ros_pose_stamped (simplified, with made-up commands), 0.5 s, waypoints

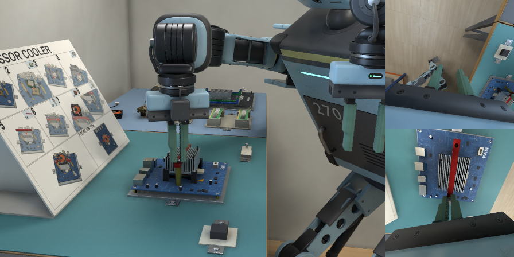R 593 58 77, -1 1 -100, -96 28 1, 7. L 400 314 148, 0 0 -100, 81 -59 0, 34. Base. Camera 912 748 348, -43 -86 -28, -89 45 1
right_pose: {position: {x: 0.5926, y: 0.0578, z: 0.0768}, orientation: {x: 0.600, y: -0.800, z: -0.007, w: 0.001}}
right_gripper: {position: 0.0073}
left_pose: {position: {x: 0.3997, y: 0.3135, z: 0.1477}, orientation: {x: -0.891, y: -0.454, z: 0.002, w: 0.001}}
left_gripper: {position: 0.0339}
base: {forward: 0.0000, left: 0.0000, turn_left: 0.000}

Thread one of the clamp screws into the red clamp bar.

right_pose: {position: {x: 0.5925, y: 0.0578, z: 0.0768}, orientation: {x: 0.590, y: -0.808, z: -0.007, w: 0.001}}
right_gripper: {position: 0.0223}
left_pose: {position: {x: 0.4001, y: 0.3135, z: 0.1478}, orientation: {x: -0.891, y: -0.454, z: 0.002, w: 0.001}}
base: {forward: 0.0001, left: 0.0002, turn_left: 0.000}
